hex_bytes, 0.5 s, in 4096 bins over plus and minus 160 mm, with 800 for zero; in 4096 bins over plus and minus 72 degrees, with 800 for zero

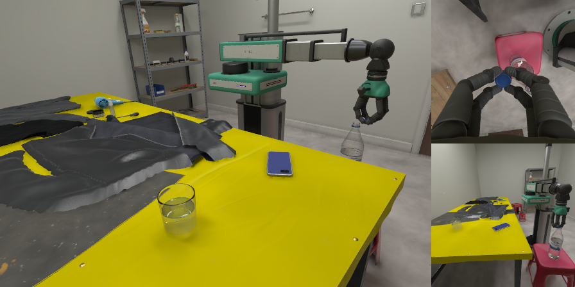R 556 324 897, 0 100 0, -52 1 85, 4, tips 19 -9 145, 18 10 145, -18 9 145, -18 -9 145. Camera 1141, -2 39 92, 100 6 0

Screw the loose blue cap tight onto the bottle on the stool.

57AB238017FC805758FFF800800800800800800800800800800800800
